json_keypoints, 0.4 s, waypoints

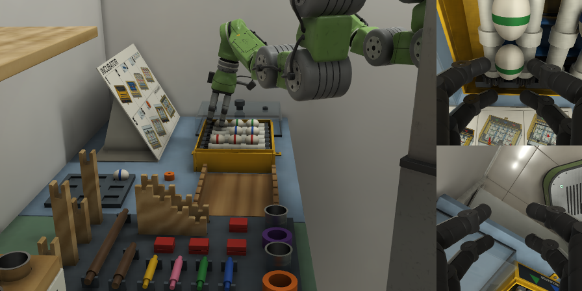R 450 -332 988, 0 0 -100, -97 24 0, 34, tips 18 -25 147, 18 25 147, -18 25 147, -18 -25 146. L 570 11 924, 17 14 -97, -66 75 0, 35, tips 19 25 146, 18 -26 147, -18 -20 145, -18 20 145. Base. Camera -457 1001 1363, 67 -65 -34, -70 -71 -2
{"right": {"points": [450.5, -332.1, 1107.8, 476.4, -338.9, 987.7, 423.8, -325.9, 987.8], "thumb": [18.4, -25.2, 147.0], "index": [18.4, 25.0, 146.9], "middle": [-18.4, 24.8, 146.5], "ring": [-18.4, -25.0, 146.4]}, "left": {"points": [549.8, -6.5, 1040.6, 552.1, 31.6, 923.6, 588.1, -9.9, 923.7], "thumb": [18.5, 24.6, 146.2], "index": [18.4, -26.3, 146.9], "middle": [-18.4, -19.7, 144.7], "ring": [-18.4, 19.8, 144.9]}, "base": [0.0, 0.0, 0.000]}

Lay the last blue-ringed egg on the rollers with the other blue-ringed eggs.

{"right": {"points": [450.5, -332.5, 1107.6, 476.5, -339.2, 987.5, 423.8, -326.3, 987.7], "thumb": [18.4, -25.3, 147.0], "index": [18.4, 25.1, 146.9], "middle": [-18.4, 25.4, 146.5], "ring": [-18.4, -25.1, 146.4]}, "left": {"points": [547.3, 56.7, 1066.9, 549.4, 95.0, 949.9, 585.7, 53.8, 950.0], "thumb": [18.5, 25.6, 146.3], "index": [18.4, -25.7, 146.8], "middle": [-18.4, -24.7, 146.8], "ring": [-18.4, 24.8, 146.9]}, "base": [0.0, 0.1, 0.000]}
